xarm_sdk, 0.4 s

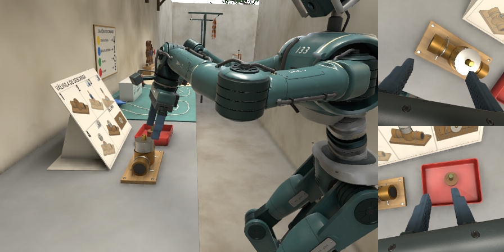R 554 -141 978, 48 9 -87, 18 -98 -1, 33. L 523 164 952, 26 0 -97, 39 -91 11, 84. Base. Camera 332 897 1203, 11 -95 -31, -99 -13 3
right.set_servo_cartesian([554.3, -140.8, 978.1, -179.6, -29.2, 10.0])
right.set_gripper_position(255)
left.set_servo_cartesian([523.4, 163.9, 952.5, 173.6, -13.7, 24.8])
left.set_gripper_position(647)
base.move(0.0, 0.0, 0.0)

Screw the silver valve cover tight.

right.set_servo_cartesian([554.3, -140.9, 977.9, -179.6, -29.2, 9.9])
left.set_servo_cartesian([485.4, 210.1, 967.0, 167.8, -24.5, 26.5])
